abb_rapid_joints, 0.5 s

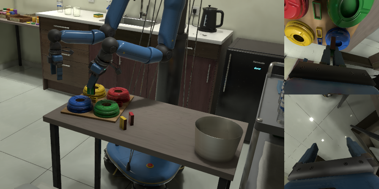R joints 0 17 79 0 -96 0, 540 -214 67, 0 0 -100, 0 100 0, 94. L joints 1 1 107 18 -92 -48, 494 153 129, 27 -31 -91, 76 64 1, 14. Torso joints 729. Base. Camera 1059 1383 653, -53 -75 -38, -83 55 7
T_ROB_R: MoveAbsJ [-0.2,16.7,78.9,0.0,-95.7,0.2], vmax, fine, tool0;
T_ROB_R: g_MoveTo 94.0;
T_ROB_L: MoveAbsJ [0.9,0.5,107.4,18.2,-91.7,-47.8], vmax, fine, tool0;
T_ROB_L: g_MoveTo 14.5;
Set_torso [728.7];
Set_base [0.0,0.0,0.0];

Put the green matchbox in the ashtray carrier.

T_ROB_R: MoveAbsJ [-0.2,16.9,78.6,0.0,-95.5,0.2], vmax, fine, tool0;
T_ROB_L: MoveAbsJ [2.2,-13.9,115.3,18.3,-85.6,-49.1], vmax, fine, tool0;
T_ROB_L: g_MoveTo 12.8;
